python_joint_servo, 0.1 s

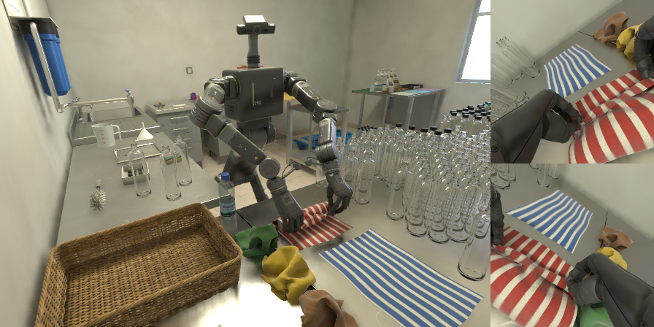R joints 83 40 -120 71 73 -29 57, 579 -282 51, -12 16 -98, 99 -10 -13, 0, tips 17 51 119, 21 57 125, 4 56 124, -13 53 121, -28 55 110. L joints 68 -6 -95 42 49 -43 62, 602 -95 51, -4 -14 -99, -99 13 2, 0, tips 16 -42 123, 27 -49 125, 4 -50 125, -13 -47 122, -28 -49 109. Torso joints 369. Base. Camera 1122 -833 604, -77 51 -38, 57 82 -4
right.servo_j([1.446, 0.705, -2.100, 1.237, 1.272, -0.501, 0.997])
right.gripper.move(0.000)
right.move_thumb(0.017, 0.051, 0.119)
right.move_index(0.021, 0.057, 0.125)
right.move_middle(0.004, 0.056, 0.124)
right.move_ring(-0.013, 0.053, 0.121)
right.move_little(-0.028, 0.055, 0.110)
left.servo_j([1.184, -0.097, -1.667, 0.736, 0.851, -0.748, 1.080])
left.gripper.move(0.000)
left.move_thumb(0.016, -0.042, 0.123)
left.move_index(0.027, -0.049, 0.125)
left.move_middle(0.004, -0.050, 0.125)
left.move_ring(-0.013, -0.047, 0.122)
left.move_little(-0.028, -0.049, 0.109)
torso.move(0.369)
base.move(0.000, 0.000, 0.000)

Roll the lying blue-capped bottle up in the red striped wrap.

right.servo_j([1.443, 0.699, -2.098, 1.225, 1.284, -0.499, 0.984])
right.move_thumb(0.018, 0.061, 0.114)
right.move_index(0.020, 0.044, 0.120)
right.move_middle(0.005, 0.050, 0.122)
right.move_little(-0.028, 0.054, 0.110)
left.servo_j([1.185, -0.099, -1.665, 0.731, 0.854, -0.747, 1.076])
left.move_thumb(0.018, -0.063, 0.114)
left.move_index(0.020, -0.038, 0.120)
left.move_middle(0.005, -0.043, 0.122)
